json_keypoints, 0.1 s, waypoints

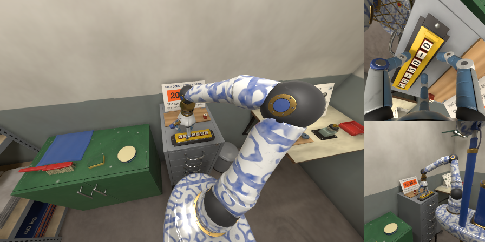R 427 41 60, 2 1 -100, 100 1 2, 61, tips 0 -40 147, 32 19 147, -33 19 147. Base. Head -10 48. Camera 18 137 604, 66 -12 -74, -18 -98 0
{"arm": {"points": [424.3, 39.1, 179.6, 386.2, 40.1, 58.9, 466.8, 41.3, 60.4], "thumb": [0.0, -40.0, 146.9], "index": [32.5, 18.6, 147.1], "middle": [-32.6, 18.6, 147.2]}, "base": [0.0, 0.0, 0.000], "head": [-0.180, 0.830]}

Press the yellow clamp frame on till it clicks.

{"arm": {"points": [419.6, -1.6, 176.8, 389.8, -1.4, 55.9, 456.8, 0.0, 57.9], "thumb": [0.0, -33.0, 146.9], "index": [25.6, 14.4, 146.1], "middle": [-25.8, 15.1, 146.2]}, "base": [0.1, -0.5, -0.001], "head": [-0.189, 0.821]}
